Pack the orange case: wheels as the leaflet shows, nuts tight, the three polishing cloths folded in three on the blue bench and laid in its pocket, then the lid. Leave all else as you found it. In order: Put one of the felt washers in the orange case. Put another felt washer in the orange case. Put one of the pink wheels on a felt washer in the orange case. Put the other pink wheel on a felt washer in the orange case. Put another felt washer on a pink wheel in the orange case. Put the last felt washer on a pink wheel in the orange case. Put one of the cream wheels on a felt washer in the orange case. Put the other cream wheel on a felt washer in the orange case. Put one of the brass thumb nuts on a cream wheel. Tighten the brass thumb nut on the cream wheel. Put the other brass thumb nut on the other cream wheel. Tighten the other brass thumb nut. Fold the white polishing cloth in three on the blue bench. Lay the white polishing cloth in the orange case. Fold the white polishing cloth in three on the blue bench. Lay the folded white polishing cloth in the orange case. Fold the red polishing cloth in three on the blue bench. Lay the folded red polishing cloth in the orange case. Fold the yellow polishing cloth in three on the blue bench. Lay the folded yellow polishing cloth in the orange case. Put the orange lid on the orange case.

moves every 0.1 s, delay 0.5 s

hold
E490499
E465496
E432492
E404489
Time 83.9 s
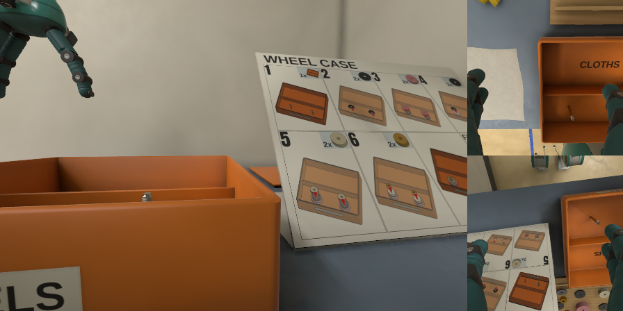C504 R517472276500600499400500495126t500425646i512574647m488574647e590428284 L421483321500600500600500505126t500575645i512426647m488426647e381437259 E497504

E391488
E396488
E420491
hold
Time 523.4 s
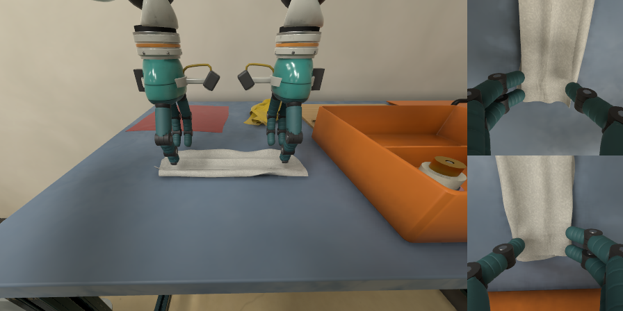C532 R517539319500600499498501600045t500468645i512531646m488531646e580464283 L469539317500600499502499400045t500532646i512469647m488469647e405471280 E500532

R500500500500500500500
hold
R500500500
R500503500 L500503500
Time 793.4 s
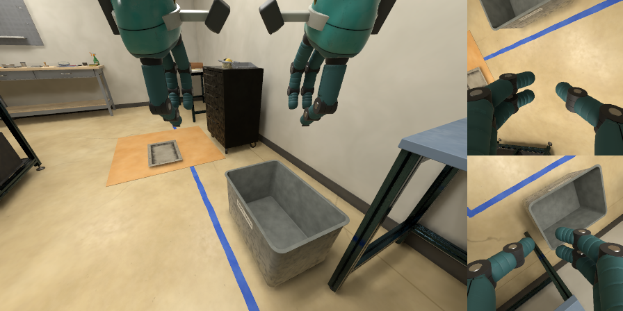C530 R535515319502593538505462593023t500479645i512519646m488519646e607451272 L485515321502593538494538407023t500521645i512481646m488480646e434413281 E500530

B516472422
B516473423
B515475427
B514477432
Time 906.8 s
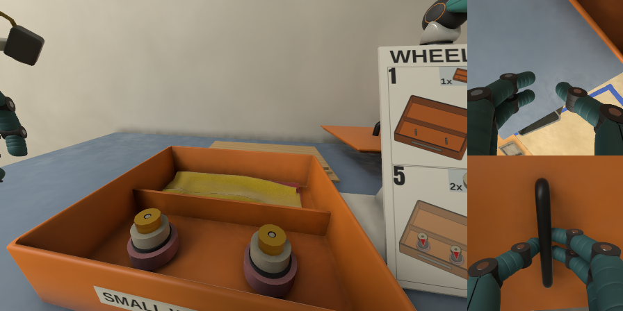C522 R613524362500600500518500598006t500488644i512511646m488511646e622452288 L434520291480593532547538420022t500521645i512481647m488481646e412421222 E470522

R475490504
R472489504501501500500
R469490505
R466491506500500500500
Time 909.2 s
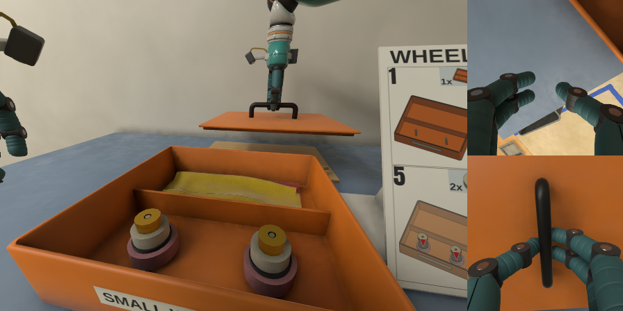C522 R527514371500600500519500598006t500488644i512511646m488511646e578455314 L434520291480593532547538420022t500521645i512481647m488481646e412421222 E470522

R483498469500500500500
R488500465
R491500462
R493500461
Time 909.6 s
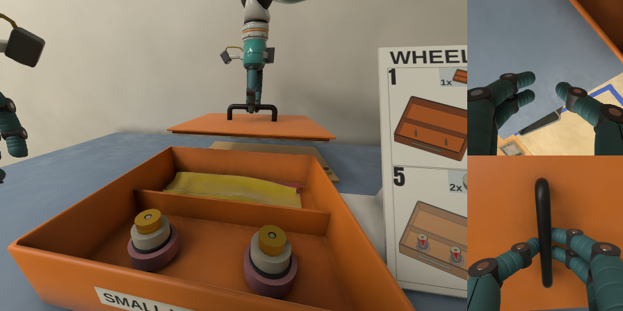C522 R512515363500600500519500598006t500488644i512511646m488511646e570454315 L434520291480593532547538420022t500521645i512481647m488481646e413422222 E470522

R493500461
R493500461
R492500462e500493499
R493499465e498493499
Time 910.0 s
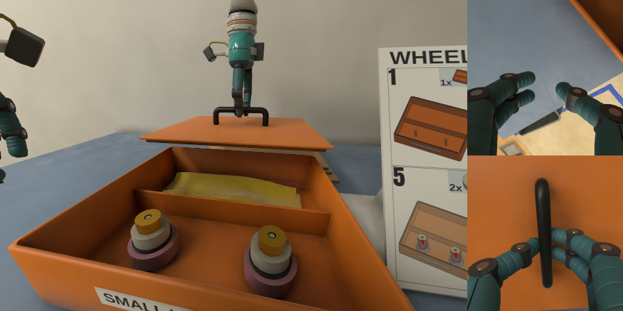C522 R504515347500600501519499598006t500488644i512511646m488511646e572452315 L434520291480593532547538420022t500521645i512481647m488481646e413422222 E470522

R494499467e497495499
R494498470500500500500
R495500472
R495501475
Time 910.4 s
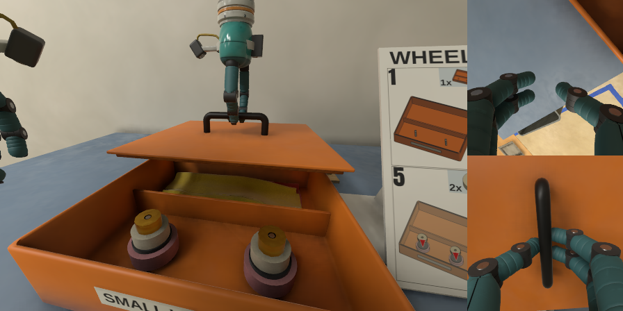C522 R501516329500600501519499598006t500488644i512511646m488511646e574450314 L434520291480593532547538420022t500521645i512481647m488481646e412422222 E470522

R495500477
R495499480
R496499482
R497499484
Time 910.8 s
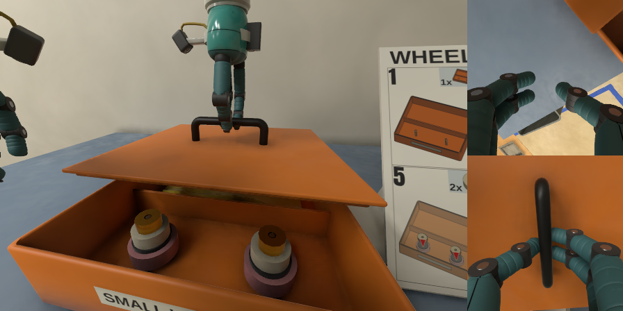C522 R499516316500600500519499598006t500488644i512511646m488511646e573449314 L434520291480593532547538420022t500521645i512481647m488481646e412422222 E470522

R498499487
R498499490
R499499492
hold
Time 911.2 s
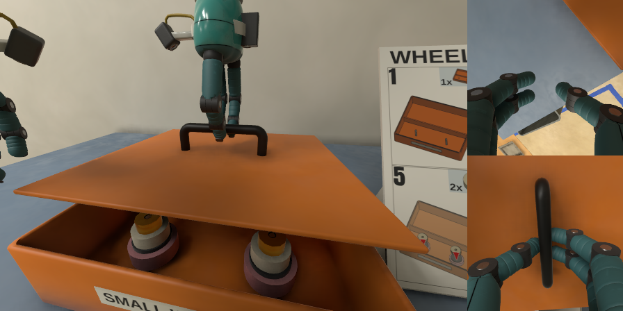C522 R497516307500600500519500598006t500488644i512511646m488511646e571448314 L434520291480593532547538420022t500521645i512481647m488481646e412421222 E470522

hold
Rt500527485i500476487m500476487
hold
hold
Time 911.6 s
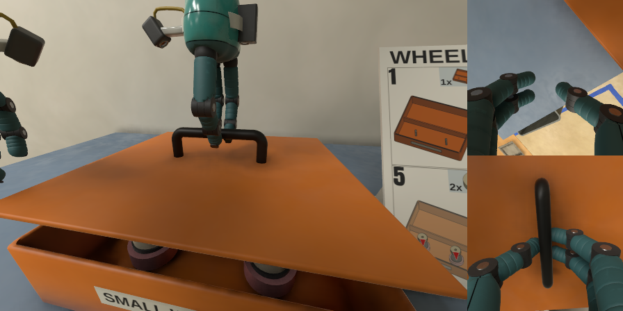C522 R496516302500600500519500598006t500488644i512511646m488511646e569448314 L434520291480593532547538420022t500521645i512481647m488481646e412421222 E470522

hold
hold
R500500500
R500501500
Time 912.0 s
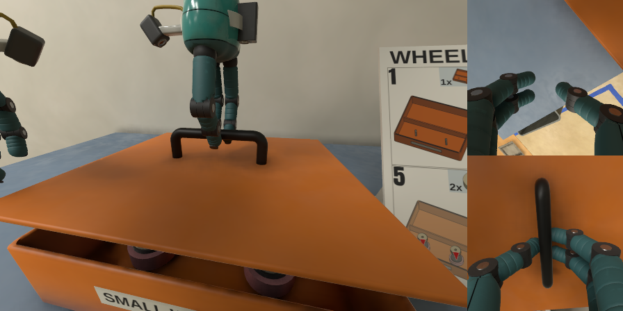C522 R496516302500600500519500598006t500488644i512511645m488511646e569448314 L434520291480593532547538420022t500521645i512481647m488481646e412421222 E470522

R500503499501500500500
R500504499
R500505500
R500505501
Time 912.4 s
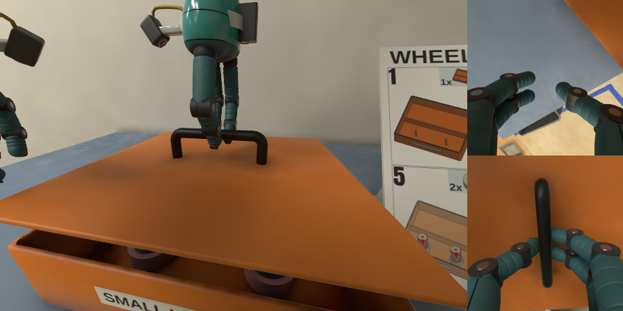C522 R496516302500600500519500598006t500488644i512511645m488511646e569448314 L434520291480593532547538420022t500521645i512481647m488481646e412421222 E470522

R500505500501500500500
R500505500
R500504500
R500502500
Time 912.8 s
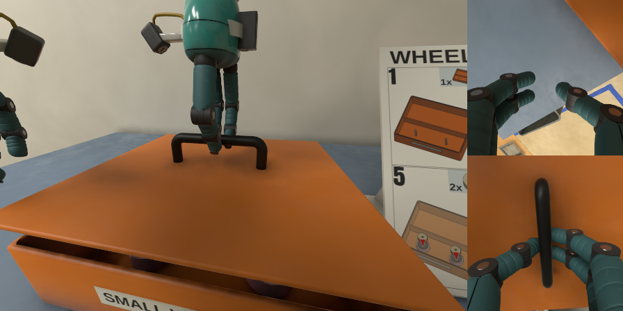C522 R496519302500600501519499598006t500488644i512511645m488511646e569449314 L434520291480593532547538420022t500521645i512481647m488481646e412421222 E470522

hold
hold
hold
hold
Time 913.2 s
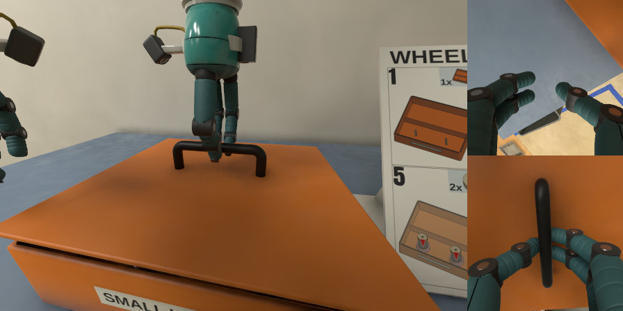C522 R496521302500600502519498598006t500488644i512511645m488511646e569450315 L434520291480593532547538420022t500521645i512481647m488481646e412421222 E470522

hold
R500498500500499500500
R501499502
hold
R501499501
R501499500501500500500
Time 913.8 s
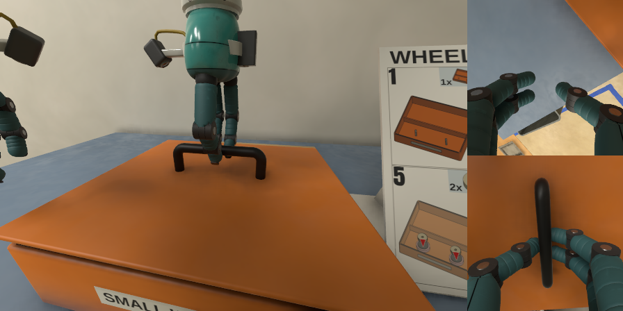C522 R496522302500600502519498598006t500488644i512511645m488511646e568450315 L434520291480593532547538420022t500521645i512481647m488481646e412421222 E470522

R500500500
R500500500
R500501500
hold
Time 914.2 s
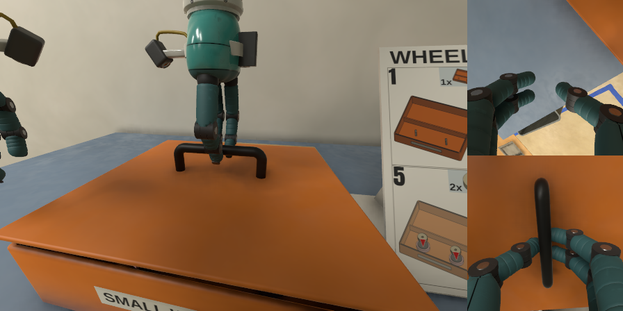C522 R496522302500600502518498598006t500488644i512511645m488511645e569450315 L434520291480593532547538420022t500521645i512481647m488481646e412421222 E470522

R500500499
R500500499
R500501500
hold
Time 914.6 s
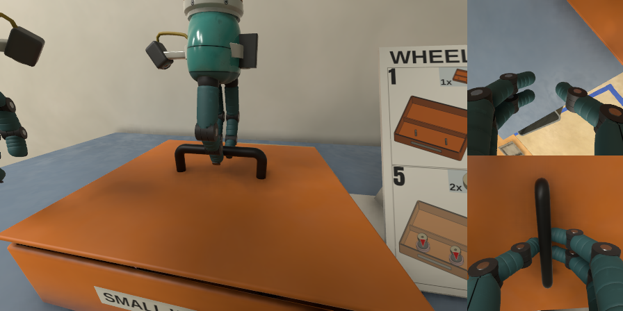C522 R496522303500600502518498598006t500488644i512511645m488511645e569451315 L434520291480593532547538420022t500521645i512481647m488481646e412421222 E470522

R500500500
R500500500
R500501500
R500501500
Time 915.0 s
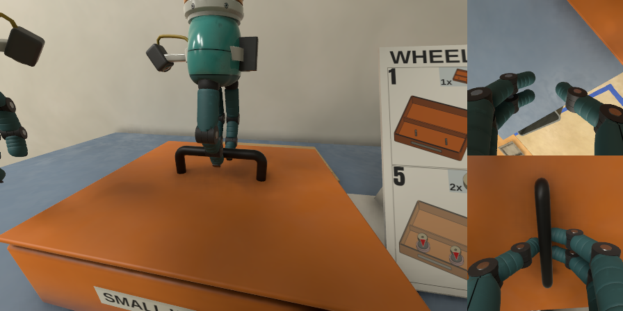C522 R496523302500600502518498598006t500488644i512511645m488511645e569451315 L434520291480593532547538420022t500521645i512481647m488481646e412421222 E470522

hold
R500500499
R500501499
hold
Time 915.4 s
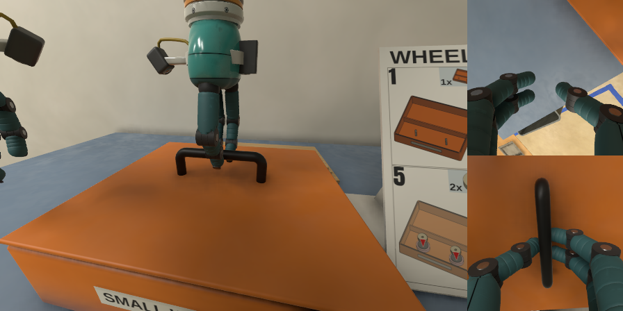C522 R496524302500600502518498598006t500488644i512511645m488511645e569451315 L434520291480593532547538420022t500521645i512481647m488481646e412421222 E470522

R500500500
R500501500
R500502500
hold
